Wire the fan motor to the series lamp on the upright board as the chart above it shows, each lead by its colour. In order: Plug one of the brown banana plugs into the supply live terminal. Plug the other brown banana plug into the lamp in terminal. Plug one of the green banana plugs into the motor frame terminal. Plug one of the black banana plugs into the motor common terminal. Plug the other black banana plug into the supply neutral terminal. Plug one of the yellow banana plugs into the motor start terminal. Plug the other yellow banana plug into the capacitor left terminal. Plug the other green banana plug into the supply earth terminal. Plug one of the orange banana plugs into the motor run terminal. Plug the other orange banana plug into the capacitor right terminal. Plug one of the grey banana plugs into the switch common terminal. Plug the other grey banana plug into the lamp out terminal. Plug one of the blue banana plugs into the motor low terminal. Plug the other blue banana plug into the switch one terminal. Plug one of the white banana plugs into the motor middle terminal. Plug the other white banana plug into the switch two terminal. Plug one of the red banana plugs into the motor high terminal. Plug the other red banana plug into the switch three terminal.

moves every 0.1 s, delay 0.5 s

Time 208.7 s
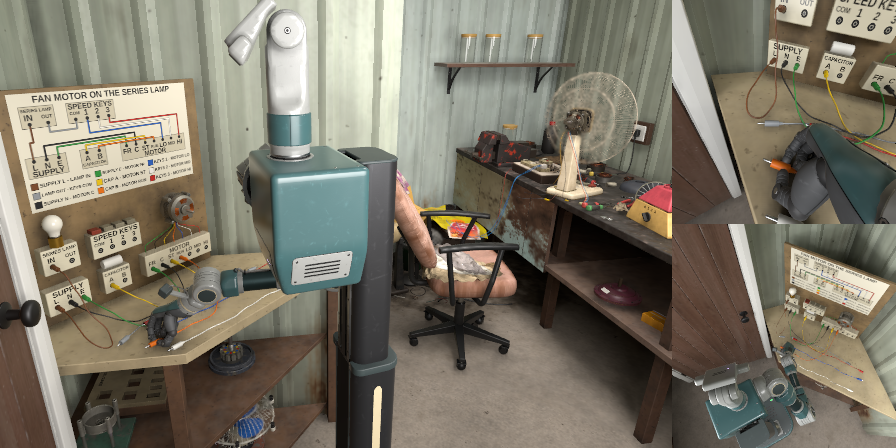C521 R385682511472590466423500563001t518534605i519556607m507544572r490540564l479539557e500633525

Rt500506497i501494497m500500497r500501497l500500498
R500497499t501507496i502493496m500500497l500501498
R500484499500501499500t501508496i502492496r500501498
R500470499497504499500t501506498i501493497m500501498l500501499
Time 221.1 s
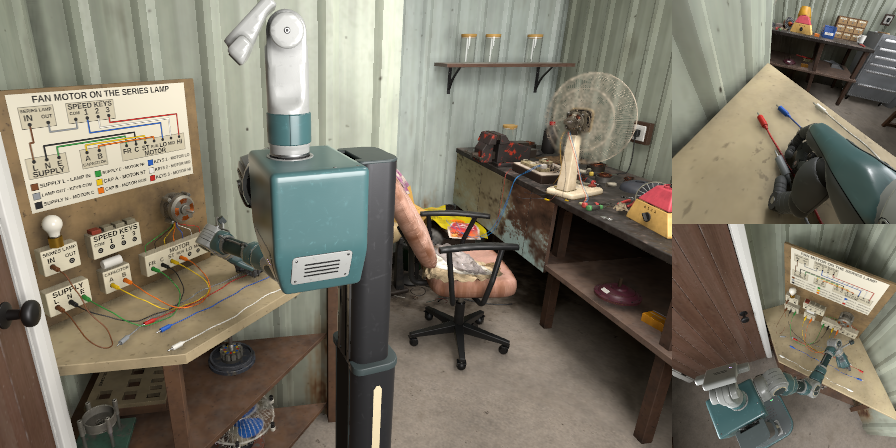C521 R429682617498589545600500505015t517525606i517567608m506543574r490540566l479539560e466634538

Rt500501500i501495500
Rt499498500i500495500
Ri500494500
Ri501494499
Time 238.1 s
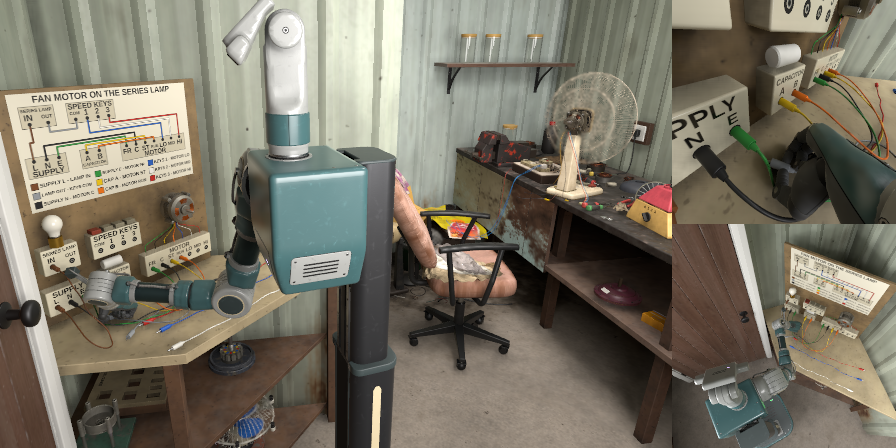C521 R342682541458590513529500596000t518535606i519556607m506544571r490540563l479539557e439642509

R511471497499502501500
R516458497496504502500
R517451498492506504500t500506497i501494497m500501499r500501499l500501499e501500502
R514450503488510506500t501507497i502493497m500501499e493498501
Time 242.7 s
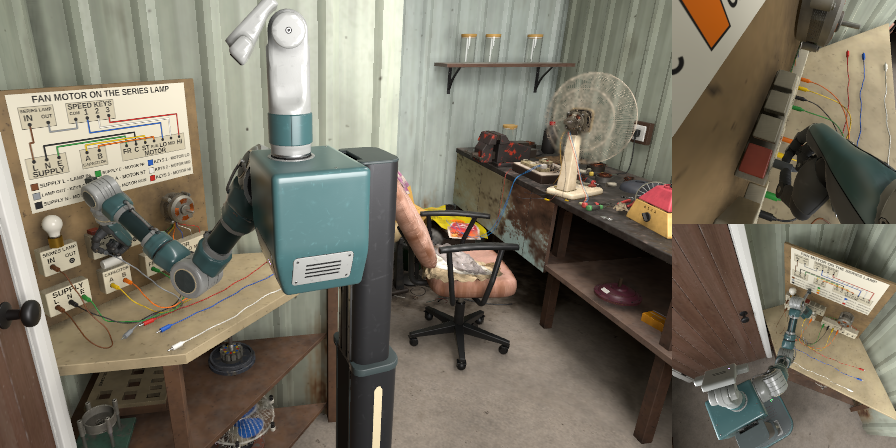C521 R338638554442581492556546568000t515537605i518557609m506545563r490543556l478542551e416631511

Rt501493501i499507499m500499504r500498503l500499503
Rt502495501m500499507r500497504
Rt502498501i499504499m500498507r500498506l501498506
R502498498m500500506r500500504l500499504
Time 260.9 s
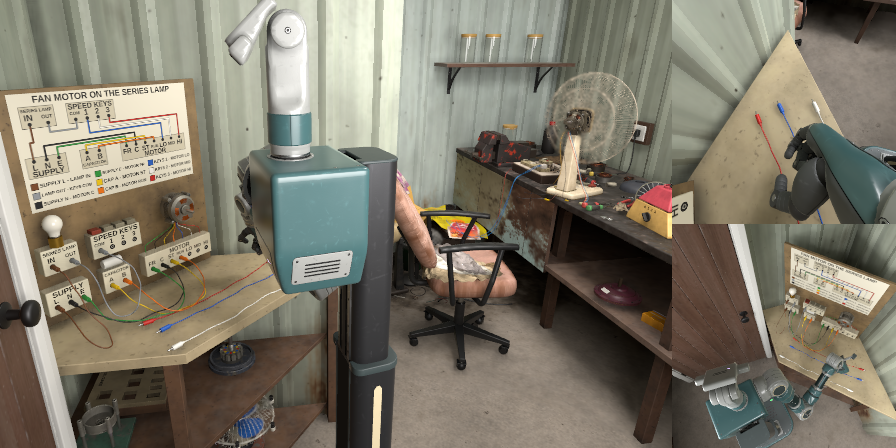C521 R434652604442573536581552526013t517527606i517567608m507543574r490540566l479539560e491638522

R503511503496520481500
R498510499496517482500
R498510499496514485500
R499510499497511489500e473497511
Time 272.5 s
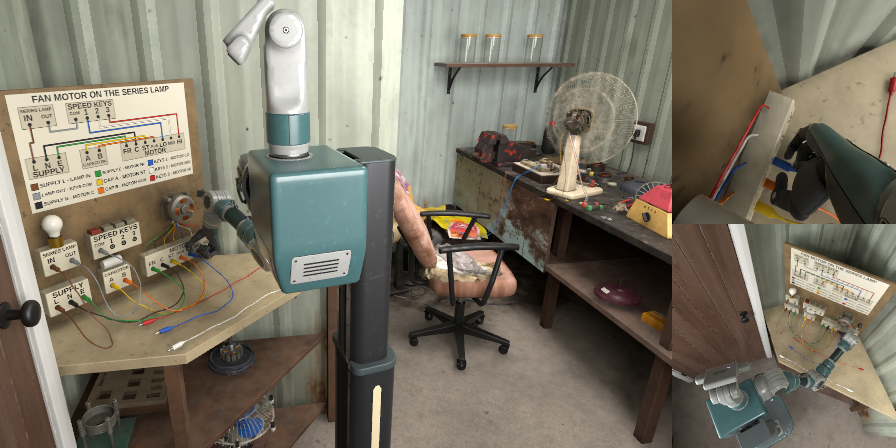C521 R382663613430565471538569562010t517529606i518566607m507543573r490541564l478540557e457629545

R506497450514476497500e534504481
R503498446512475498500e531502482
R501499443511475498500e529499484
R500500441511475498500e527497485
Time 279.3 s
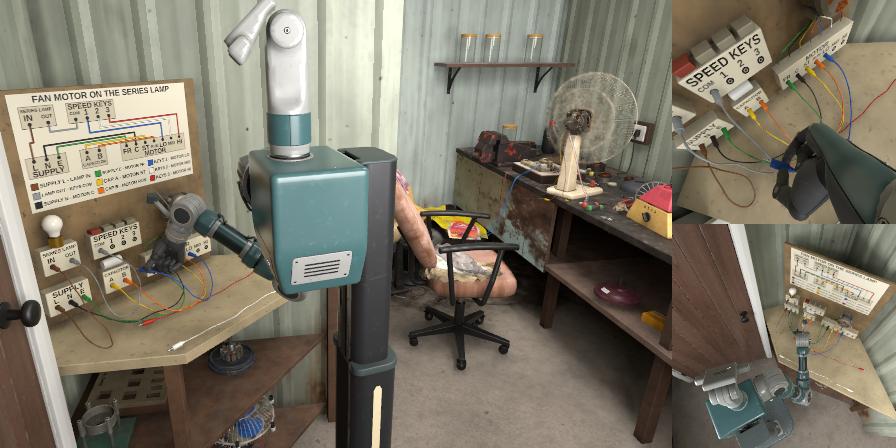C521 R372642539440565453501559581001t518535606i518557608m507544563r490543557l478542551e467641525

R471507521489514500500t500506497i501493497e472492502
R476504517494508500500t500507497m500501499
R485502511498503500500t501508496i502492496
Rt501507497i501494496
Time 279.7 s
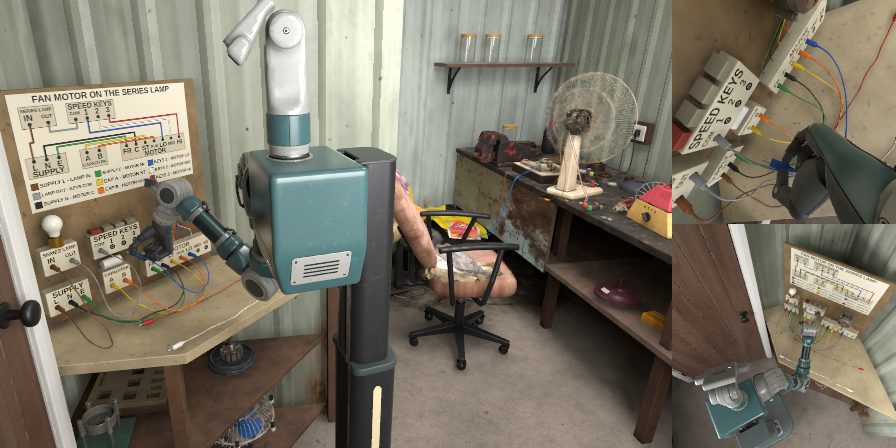C521 R363636546429556457522576561001t518535606i519557607m507544563r490543557l478542551e454640527

R501499500t501504498i501496498l500500499
Rt500503499i500497498
Rm500500501l501500500
Rr500500501
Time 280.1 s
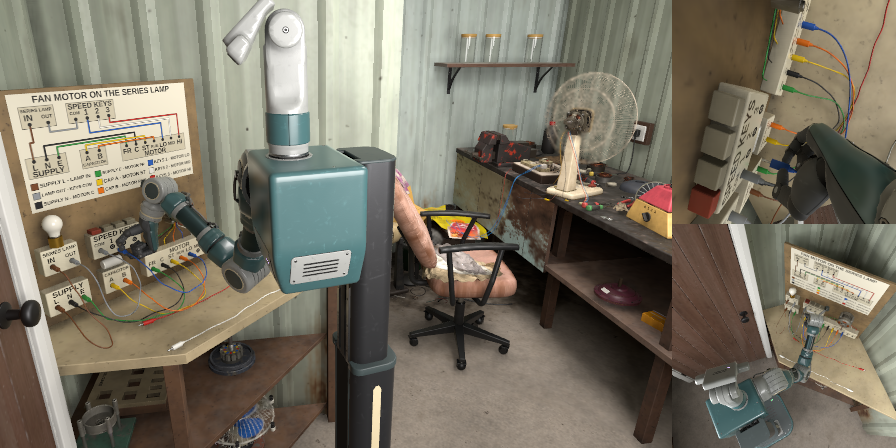C521 R350638555422550462534584542001t518535606i519556608m507545563r490543556l478542551e442636529

Rm500499501
R502499499
hold
hold
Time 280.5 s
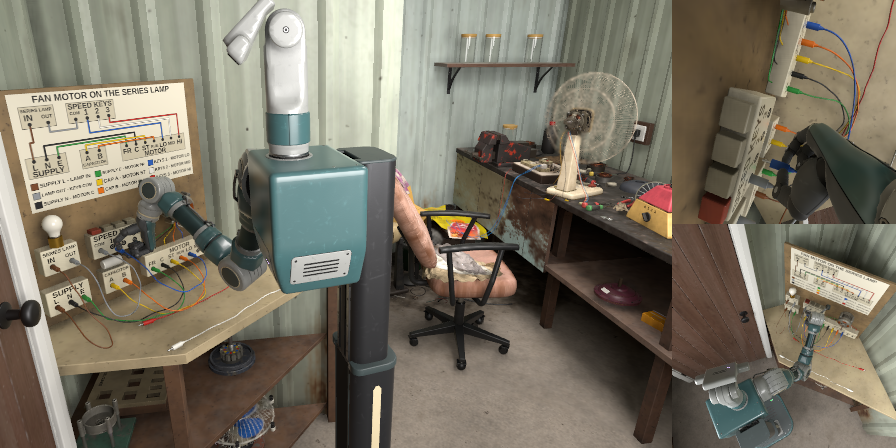C521 R348638557422550463534585541002t518535606i519557608m507545562r490543556l478542551e440635530

hold
R499498502499501500500
R497497504
R496498504500500501500
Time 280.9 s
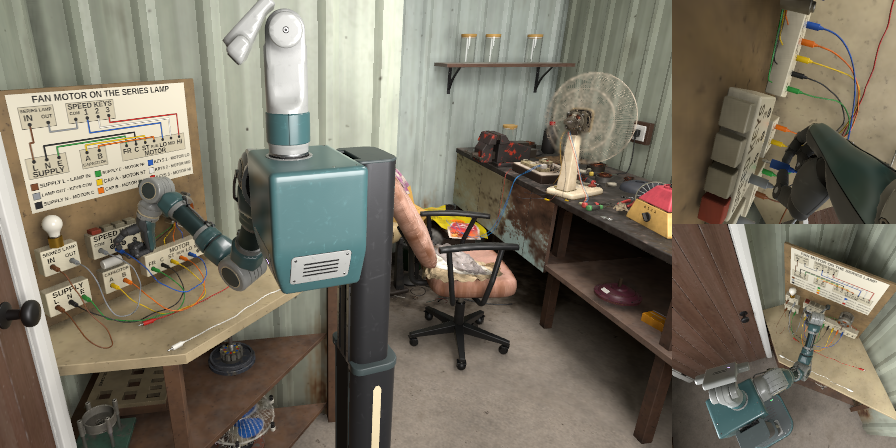C521 R348638557422550463534585541001t518534606i519557608m507545564r490543557l478542551e441635530

R497499502
R498499501
R499498501
hold
hold
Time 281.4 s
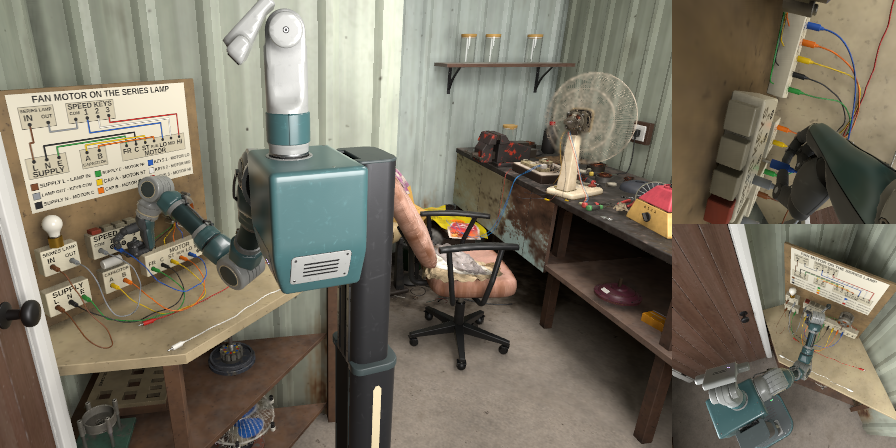C521 R347637558421549463534585540001t518534606i519557608m507545564r490543557l478542551e439635530

hold
hold
R499499501t502506497i501494497m500500501r500499501l500499501
R498499502t502511494i502490494
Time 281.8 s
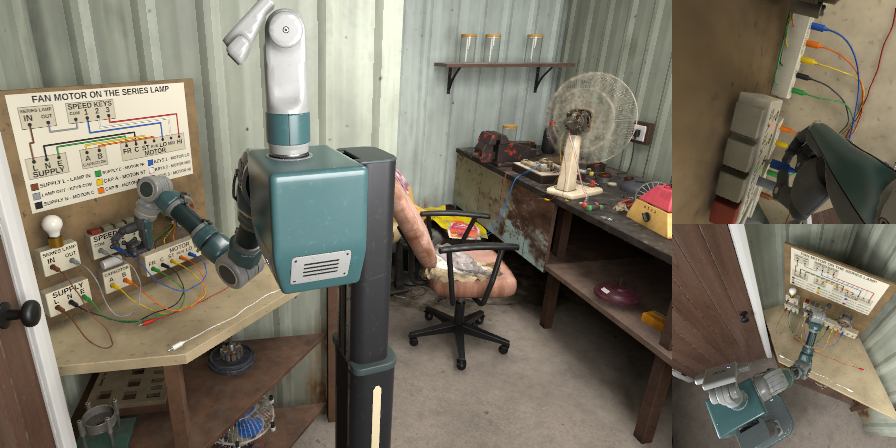C521 R346637559421549463534585541001t517534606i519557608m507545564r490543557l478542551e438634530

R497499502t502513493i502488493m499500500r500500499
R496499502t503515492i503486491m500500499l500501499
R494498503t503518490i503482488
R493496503t504520488i500479485
R494497502t505522486i504477483
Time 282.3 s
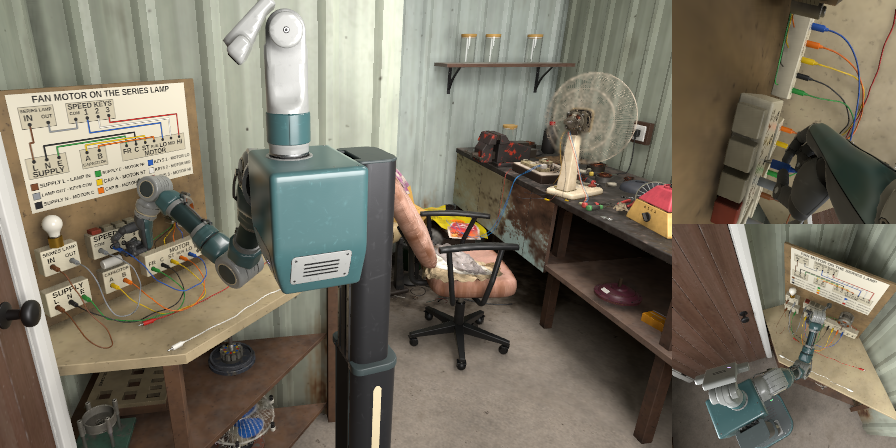C521 R345637559421549463534585541001t517535606i519557607m507544564r490543557l478541552e438634531

R494497503t506524484i506475481m500501499
R493496504
R492496504
R492496504
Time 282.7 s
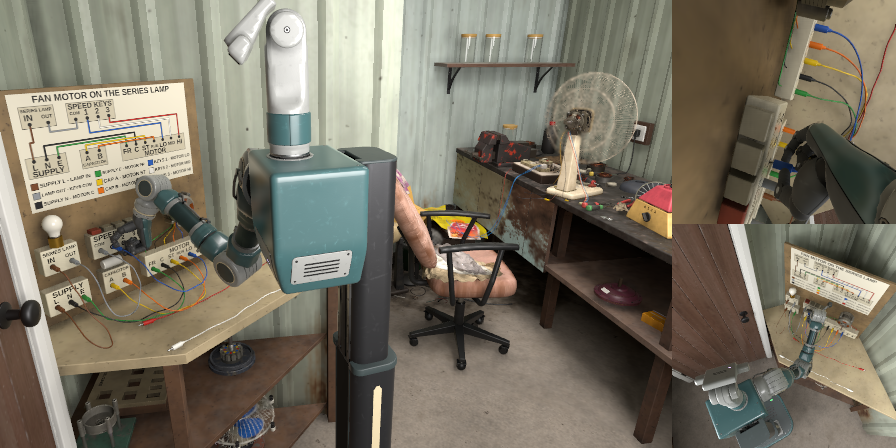C521 R344637560421549463534585540000t515536605i518557608m507544563r490543556l478542551e436633531

hold
hold
hold
hold
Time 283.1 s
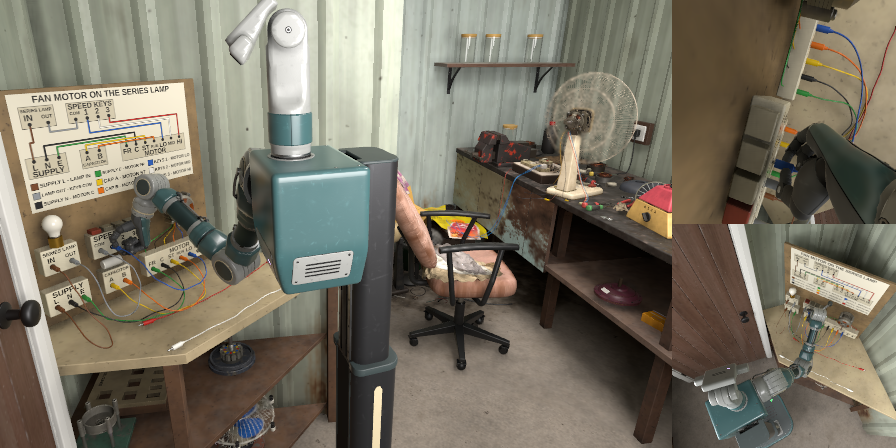C521 R343637560421549463534585540000t514537604i518558608m507545563r490543556l478542551e435632532

hold
hold
R500497500t504515491i504482489
R502498499t501503499i501496499
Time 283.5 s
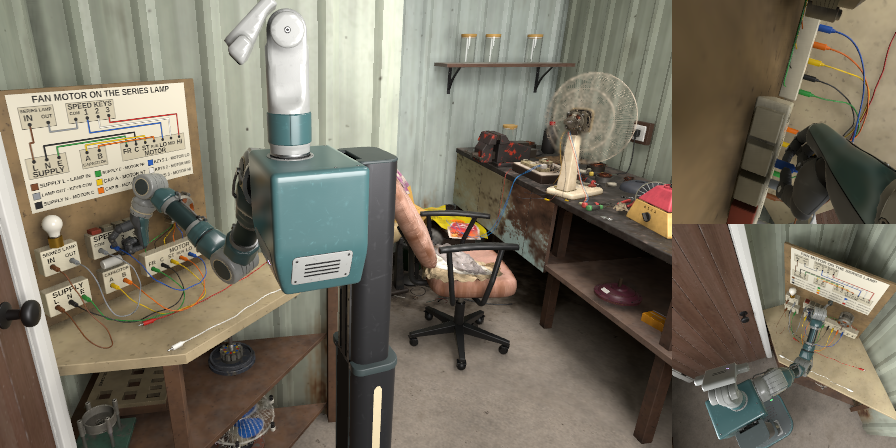C521 R342637561421549463534585540000t514538605i518558609m507545562r490543556l478542551e435632532

R502498498t500499500i500501500
Rt500499500i500502500
Rt500498499i500502499
Rt500497499i500502499
Rt500493500i499506499m500499503r500499502l500499502
Rt502495501m500498507r500497504
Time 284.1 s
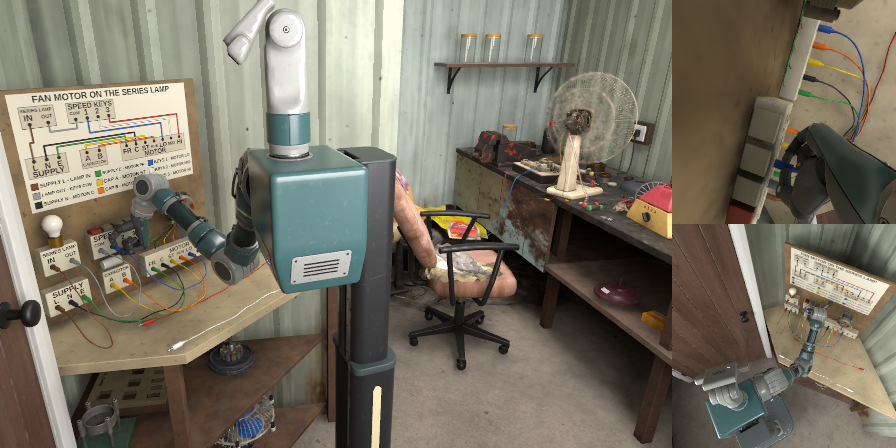C521 R342637561421549463534585540000t515537605i518558609m507545562r490543556l478542551e435632532

R503499499i499503500m500498507r500498506l501498505
Rt502499501m500499507r500499504l501499503
R502499499i500499500m500500505l501498504
Rt501500501r500500502l501499503
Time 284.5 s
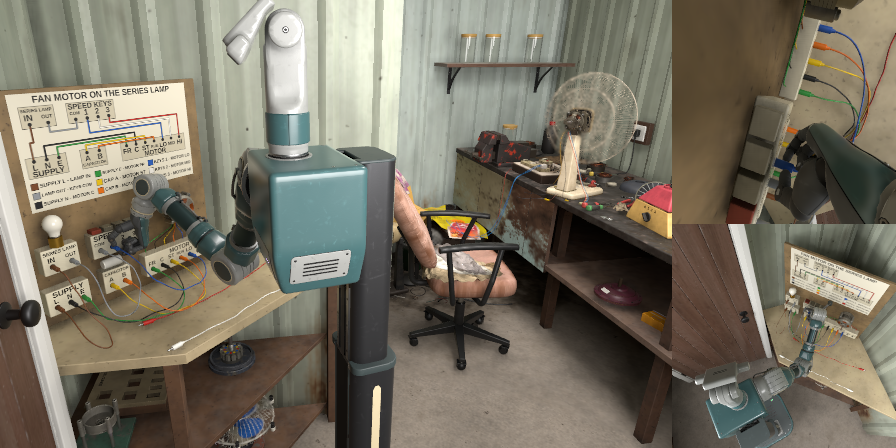C521 R342637561421549463534585541005t515534604i518562608m507545563r490543556l478542551e435632532

Rr500500502
Rm499500501r500500502l500500502
R508495499501500501500r500500502
R520489499502500502500m500500501r500500502l500500501
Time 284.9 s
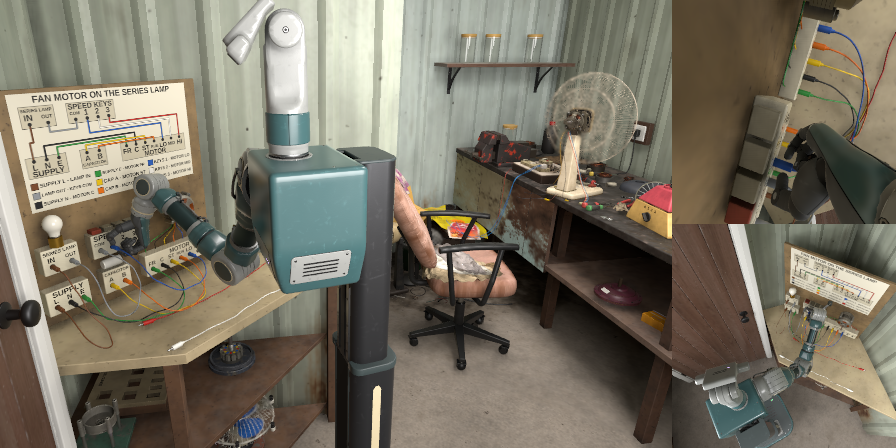C521 R343636561421549463533585541010t517529606i517566608m507543572r490541562l478540556e436632532

R534486496504501504500
R547487491506502506500e538517489
R555494493507504505500e546518487
R559502503506506500500e545513488
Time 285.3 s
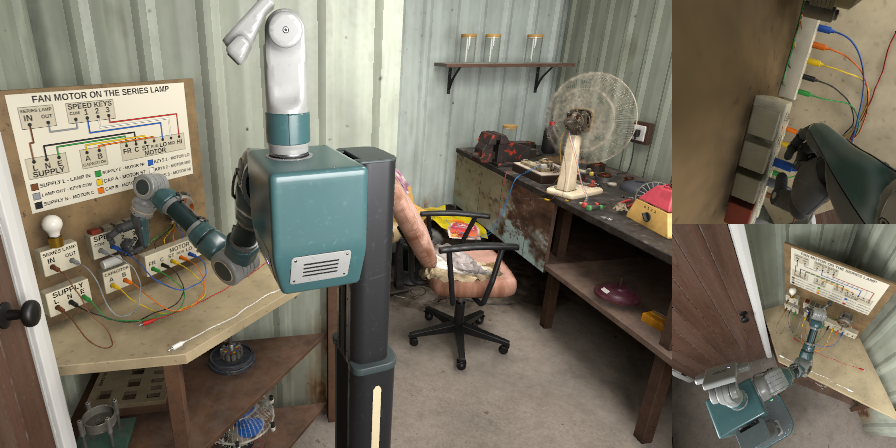C521 R343636560421549463533585541010t517529607i517565608m506543574r490540564l479539559e436632532

R558508512504508496500t499494500i499505500e542508491
R557511517504509494500i499506500e550500501
R556512518504509494500e552497503
R556512519503509494500t500498500e545497497
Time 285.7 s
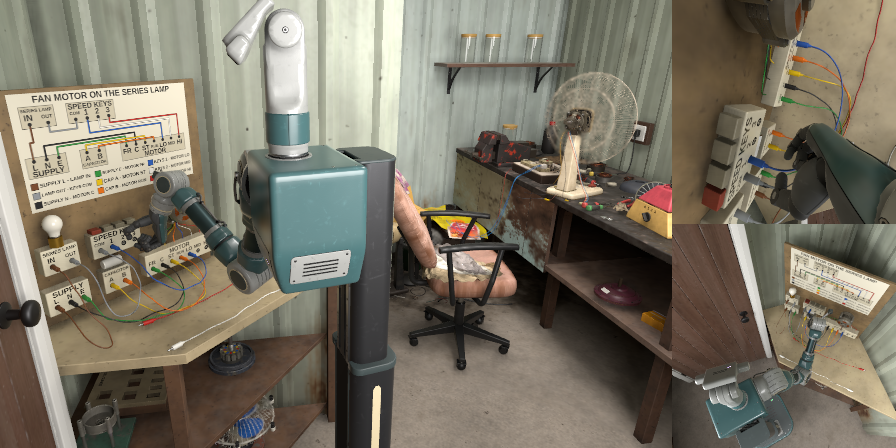C521 R362631559416546470529583547010t517530607i517565608m506543574r490540566l478539559e451639528

R555513519503509493500e538497491
R554513520503509492500e547489498
R554513520503510492500e561475509
R554513521503510493500e563469509
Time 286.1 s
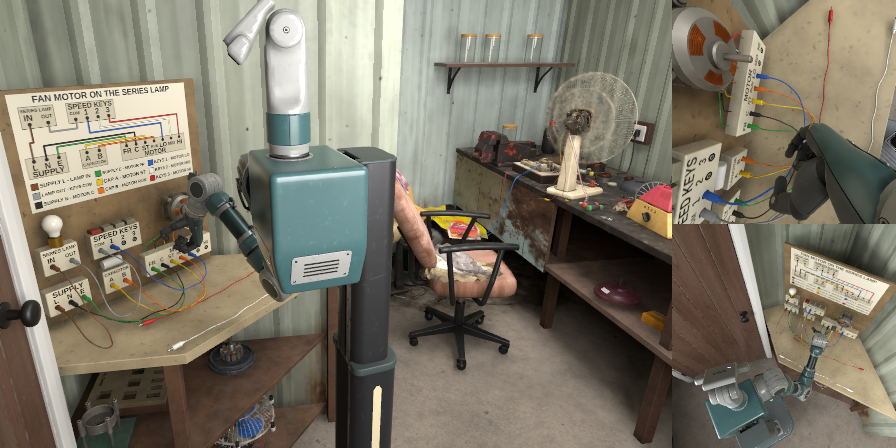C521 R383635565417552482539579548017t517525607i517570608m506543574r490540566l478539559e467641526

R554513521502510493500e547476498
R553514520502510492500e531486489
R551515520503510491500e524490487
R551515520503511490500e520491489
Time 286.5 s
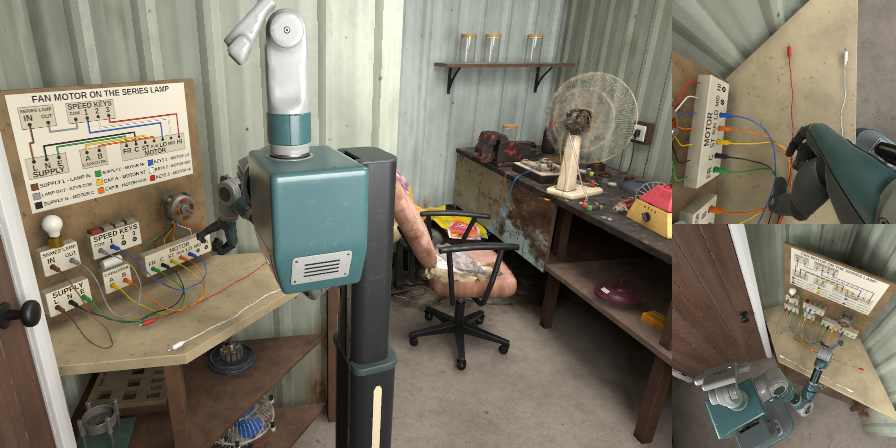C521 R407641575421561496553572545019t517524607i517571608m506543574r490540566l478539559e487638524

R551515520504512489500e517491491
R551515520504513487500e514492493
R549516519504515485500e508493498
R545517517504516483500e503495504
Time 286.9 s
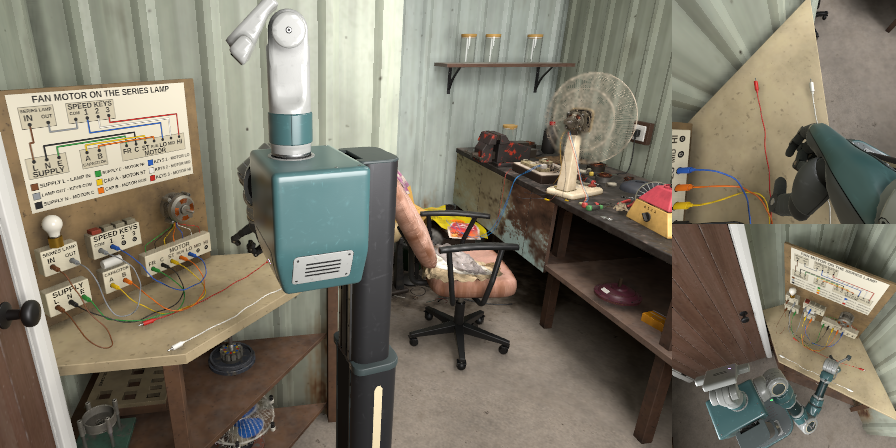C521 R431647585429570509567563538019t517524607i517571608m506543574r490540566l478539559e509628524

R534517513503517481500e495499512
R518514507503518480500e485504520
R506512502503517480500
R500511500502515481500e471512519
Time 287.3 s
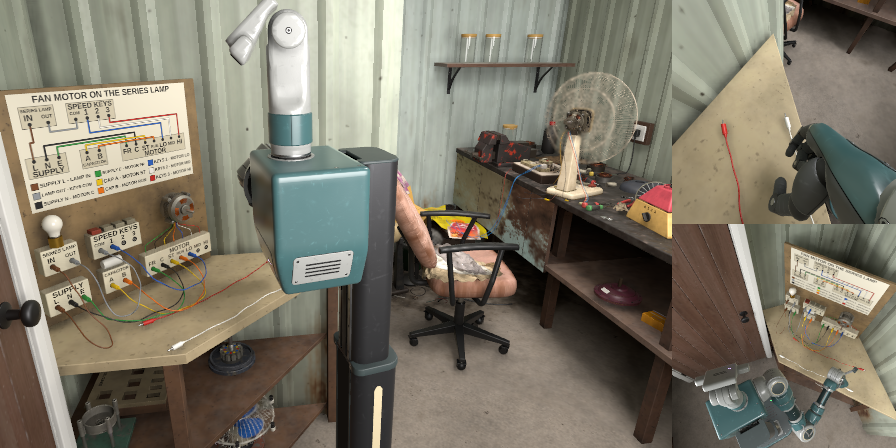C521 R457656596448581527585546525019t517524607i517571608m506543574r490540566l478539559e518624519

R498511499502513484500
R497512498502510488500
R499510499501505493500
R499505499500502497500
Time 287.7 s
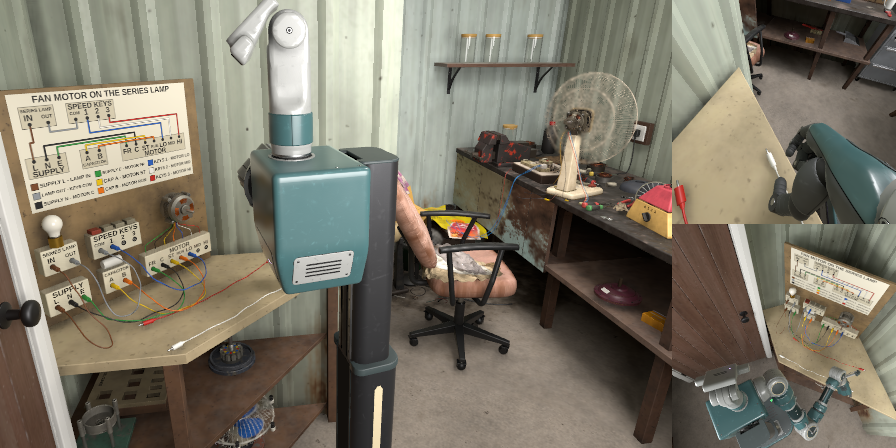C521 R468662601477589539597522506019t517524607i517571608m506543574r490540566l478539559e515624523

hold
hold
hold
hold
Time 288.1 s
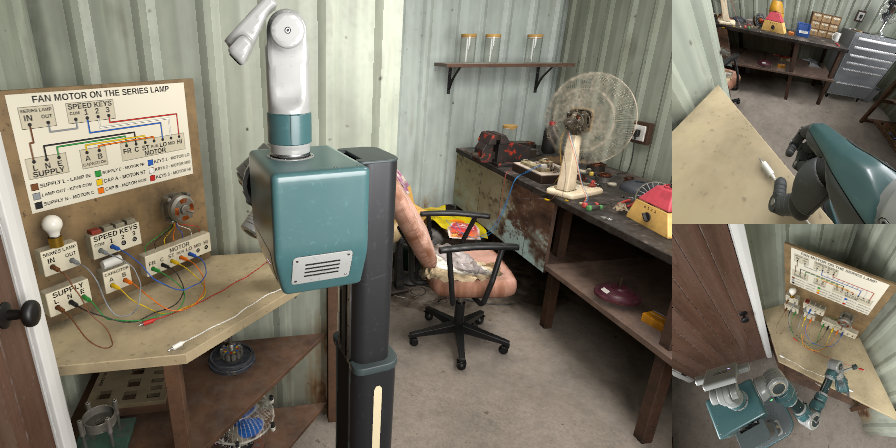C521 R469667601504590544599501489019t517523607i517571608m506543574r490540566l478539559e505628529

hold
R498500499
hold
hold
R499500498
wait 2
R501503501
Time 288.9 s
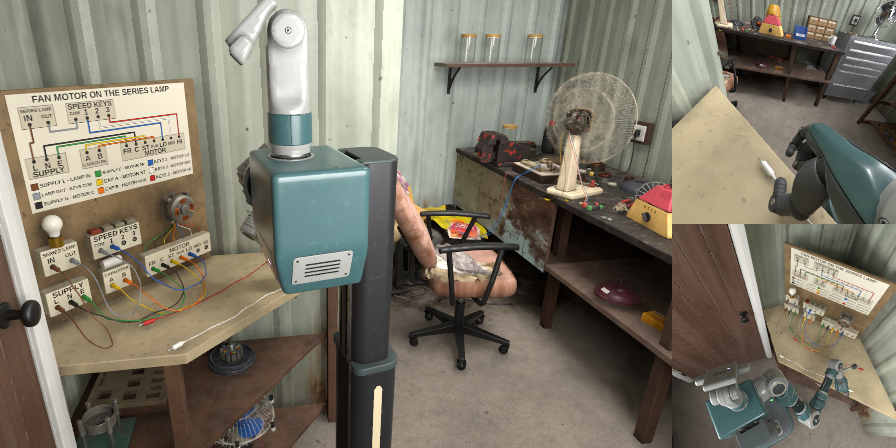C521 R469668601505590543599500489019t517523607i517571608m506543574r490540566l478539559e503628530

R503508505
R505515508501499501500
R507520509
R507521508501499500500
R504519506e498500503
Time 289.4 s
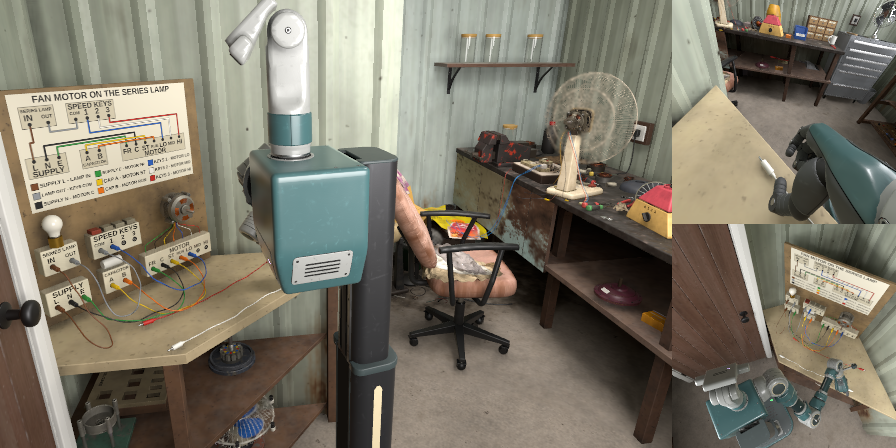C521 R469668601505590543599500489019t517523607i517571608m506543574r490540566l478539559e503629529

R502515503
R501510501
R500506499
hold
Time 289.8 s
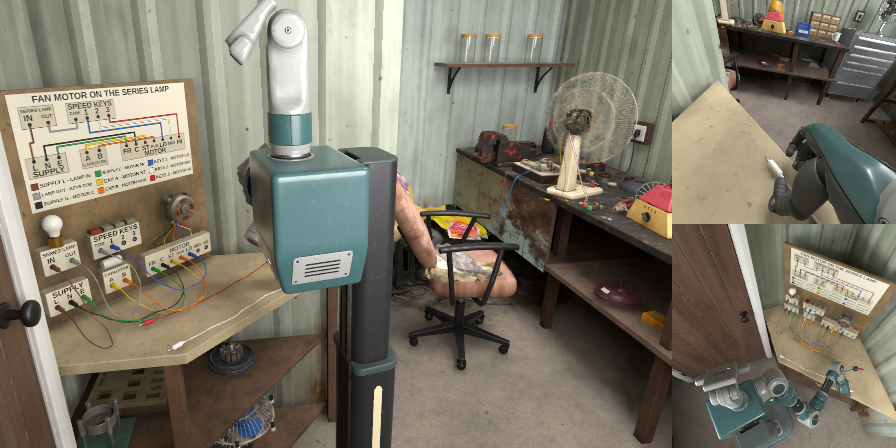C521 R471676605504590544599501489019t517523607i517571608m506543574r490540566l478539559e503629529

hold
Rt500504500i500496500
Rt501505500i501495500
hold
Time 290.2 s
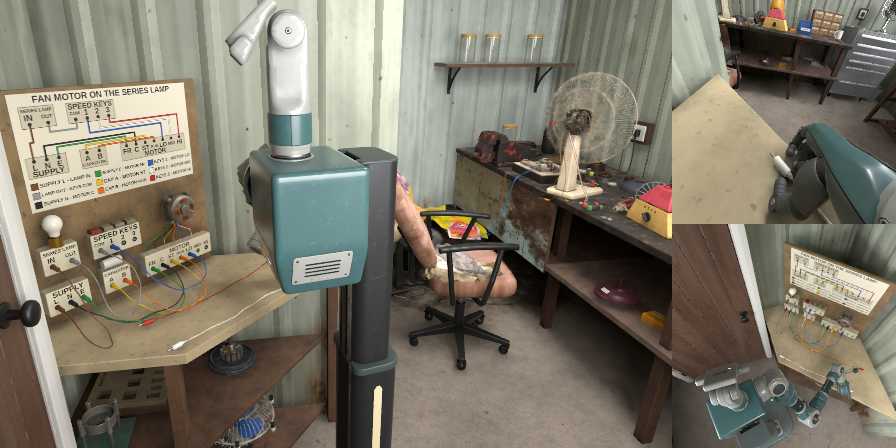C521 R472682607504589545599500490019t517523607i517571608m506543574r490540566l478539559e502630529

Rt500503500i501495500
Ri500495500
Ri500495500
R500500499t499502500i500495500
Rt500503500i501495500
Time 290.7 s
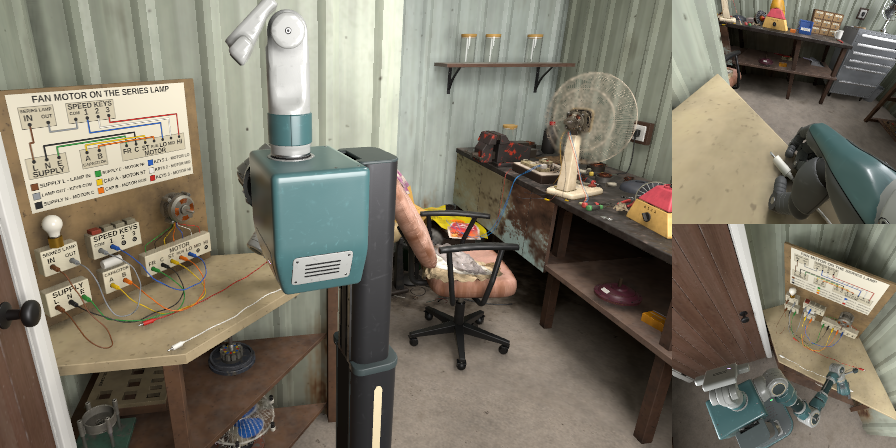C521 R472682607504589545599500490014t518527606i517567608m506543574r490540566l478539559e502630529

Rt500504500i501495500
Rt500504500i501495500
Rt500502499i500498499
Rt500506497i501495497m500500497r500500498l501501498
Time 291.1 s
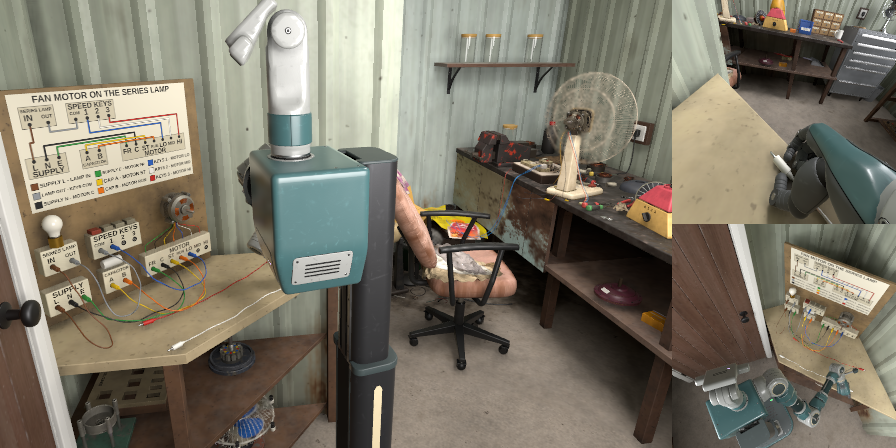C521 R472682607504589545599500490009t518529606i518562607m506543574r490540566l478539559e502630529

Rt500509496i501492495r500500497
Rt501506498i501495497m500500497l501501497
Rt501504499i501495498m500500497r500500497
Rt501503499m500500497r500500497l500500498
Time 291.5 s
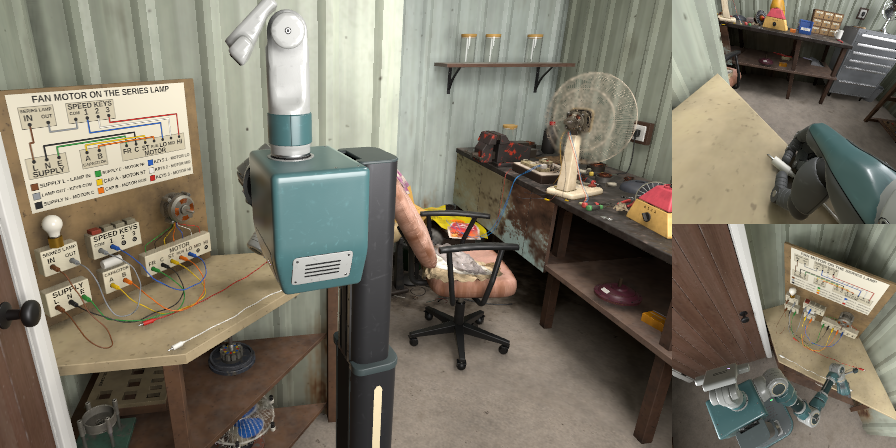C521 R472682607504589545599500490004t518532607i519557608m506543574r490540566l478539559e502630529

Rm500500497l500500498
Rm500500497r500500497l500500498
hold
R499496499m500500497r500501497l500501498
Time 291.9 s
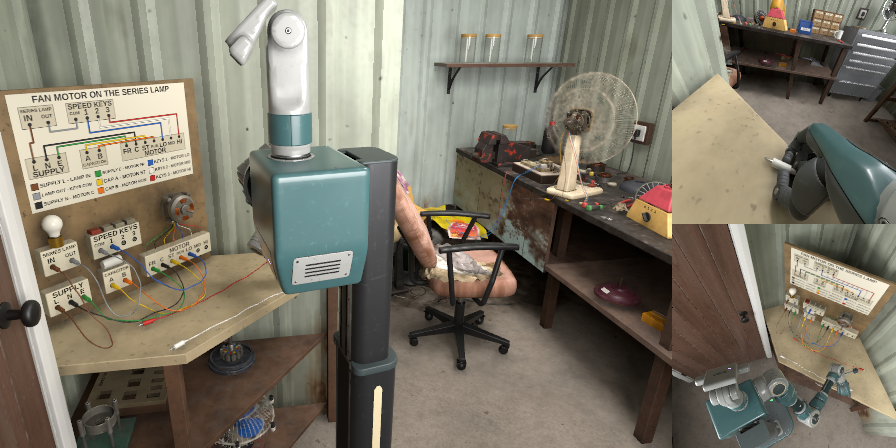C521 R472682607504589544599500490001t517534605i519556607m507543571r490541563l479540557e502630529

R495484498
R486471498502499498500t501502499m500500497r500501498l500501498
R472462502506499496500m500501498r500501498
R458462507508499495500t501503499l500501499e466507515
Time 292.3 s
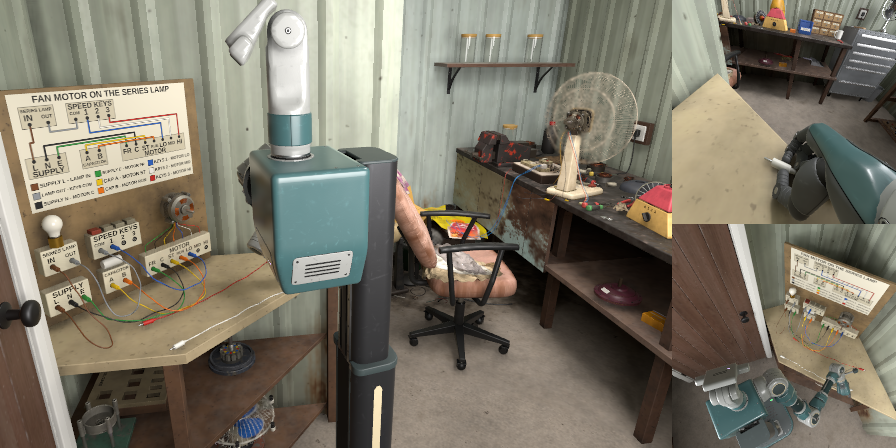C521 R472682607504589544599500490001t518534606i519557608m507543567r490540559l479540554e502630529

R448469509507496495500t501504498i501494496m500501499r500501499e450517507
R443478506505492498500t501505498i501493496e445521497
R442487501501486502500t501506497i501492495e451520489
R443492497497481505500t501507497i501491495r499501500e465512493
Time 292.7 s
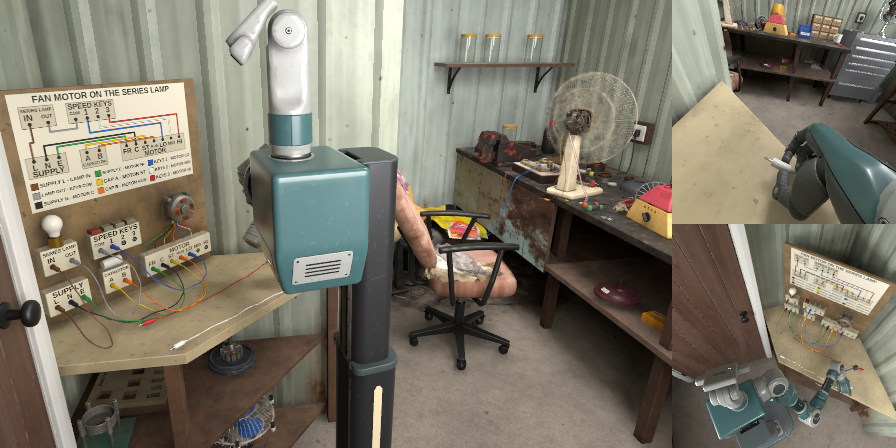C521 R469674607506588546600499491001t518534606i519557608m507544564r490541557l478541552e502629530

R446498494494478508500e480504499
R449501494491476510500t501506497i501492496e489500502
R454504495490476511500t502507497i502491495e492499503
R458505498489477512500e493498505
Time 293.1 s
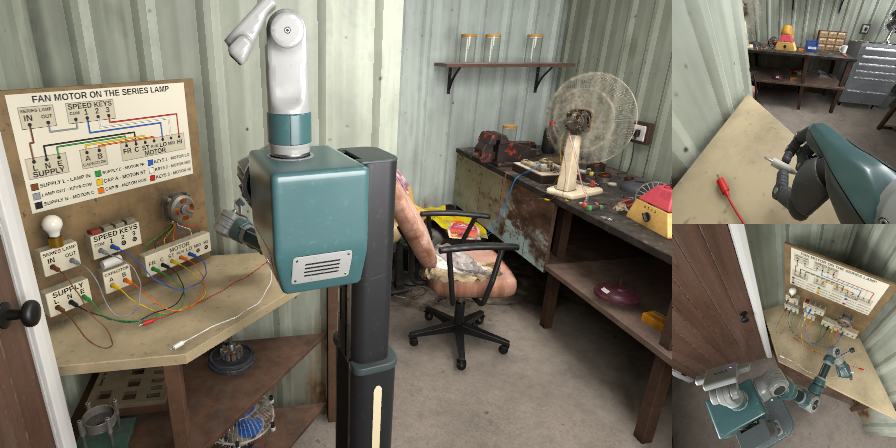C521 R446661610504584554600495499001t518534606i519557608m507545563r490542556l478542551e484635533

R463506502488478513500e494497507
R468506505488479514500
R474507509487480514500
R478507513487481515500
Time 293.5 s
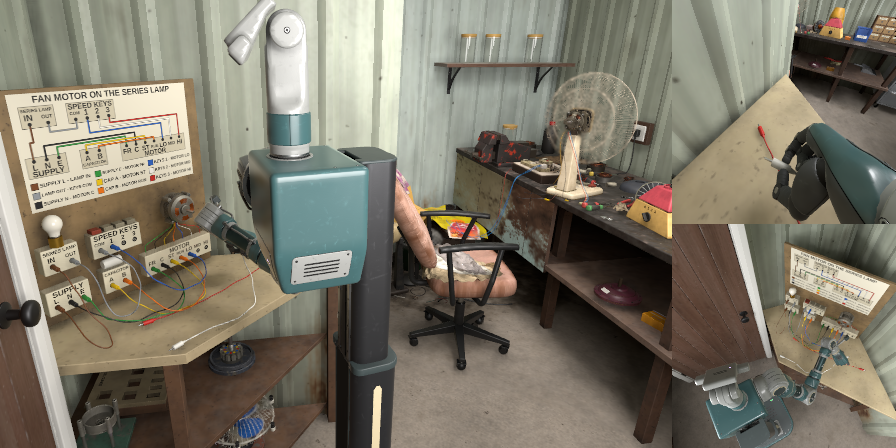C521 R421661608478588542594509532001t517534606i519556608m507545563r490543556l478542551e473638531

R479507515488483514500
R480507516489486512500
R481504516492490508500
R484502512496494505500
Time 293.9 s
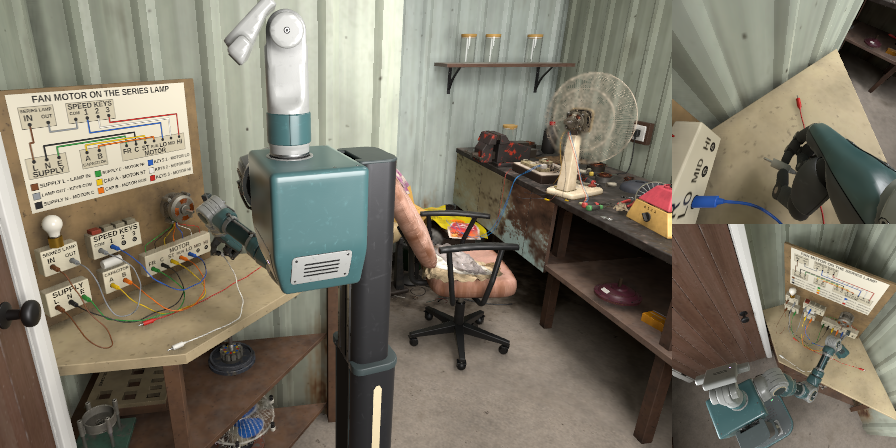C521 R405664608452586514576533556001t518534606i519556608m507545563r490543556l478542551e470637533

R491500506
Rt502505498i501493496r500500499
Rt501502499i500496497
hold
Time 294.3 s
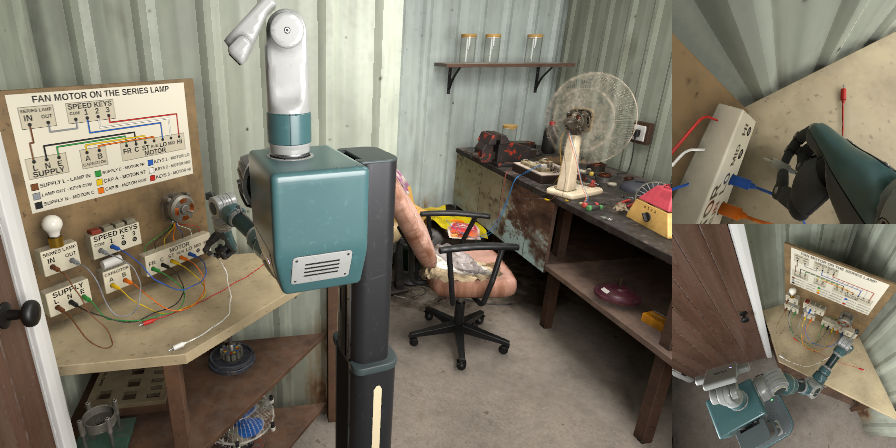C521 R395667614436576486553556563001t518534606i519556608m507545563r490543556l478542551e466634539

Rr500500501
Rm500500501
hold
R501500499
